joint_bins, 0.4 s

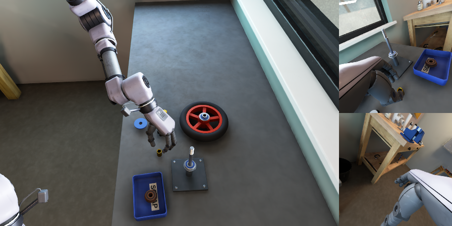R joints 52 -21 8 138 31 -137, 619 68 81, 0 0 -100, 100 0 0, 96, tips 15 -12 123, 26 105 124, 5 106 125, -16 106 122, -40 102 103. L joints -18 22 90 -4 -38 67, 392 442 59, 21 -21 -96, -70 -71 0, 30, tips 15 -25 124, 22 -69 125, 5 -71 125, -11 -40 65, -27 -38 59. Torso joints 644. Base. Camera 789 349 735, -60 20 -77, 34 94 -1

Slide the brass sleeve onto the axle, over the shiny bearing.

128 128 127 128 128 128 255 128 128 128 128 128 128 128 128 128 128 128 128 128 128 128 128 127 126 127 129 128 94 128 131 128 128 126 128 128 127 128 128 128 129 128 128 128 128 128 128 128
